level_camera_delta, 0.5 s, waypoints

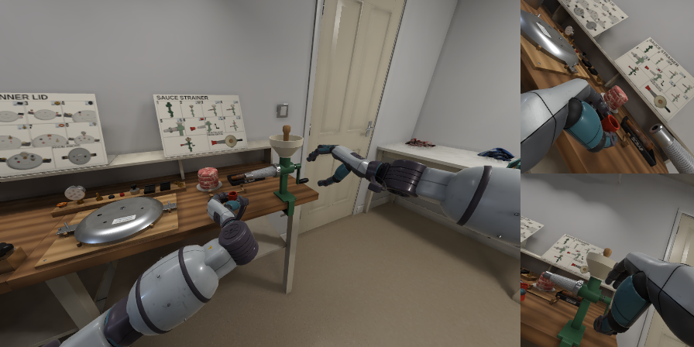R 211 239 595, -55 62 56, -29 -77 57, 76, tips 21 9 153, 30 106 155, 6 106 155. L -111 354 586, 25 17 95, 97 0 -25, 31, tips 22 -31 154, 30 -81 155, 6 -84 155. Base. Head -4 23. Camera 1265, 0 39 92, 100 0 0

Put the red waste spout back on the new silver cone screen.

Rt500500500i500500500m500500500 L505465504470500561485t501489498i500506499m500505499
